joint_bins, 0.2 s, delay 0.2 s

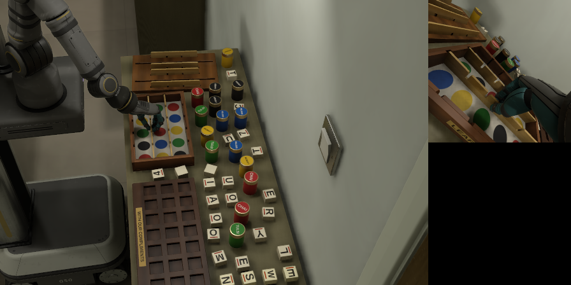R joints 51 8 11 141 94 22 -128, 373 -163 33, 5 -1 -100, 100 -2 5, 1, tips 13 32 105, 17 46 106, 4 46 106. Torso joints 489. Base. Camera 338 -1231 1139, 14 66 -74, 98 -18 3

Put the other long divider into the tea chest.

128 122 128 128 115 128 143 31 128 124 128 128 131 128 128 131 128 128 128 128 128
